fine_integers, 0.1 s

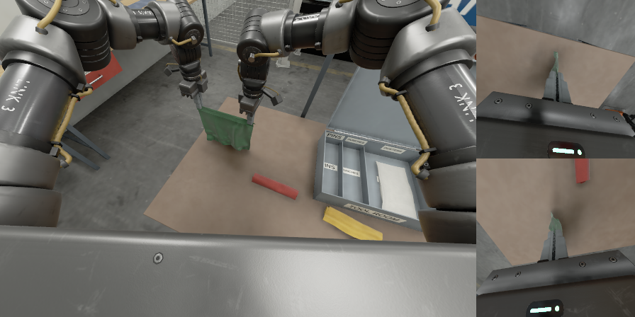R 571 -28 1046, 0 0 -100, -93 37 0, 2. L 651 180 1046, 0 0 -100, 93 -36 0, 2. Base. Head 2 58. Camera 120 3 1494, 53 2 -85, 4 -100 0
57052,-2829,104630,-17662,25943,-1,224,65098,17959,104625,25913,17736,23,229,0,0,0,364,10130

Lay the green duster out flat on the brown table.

55461,-2190,102710,-17678,25967,189,16,63509,18599,102702,26009,17806,-33,0,1,0,2,383,10132
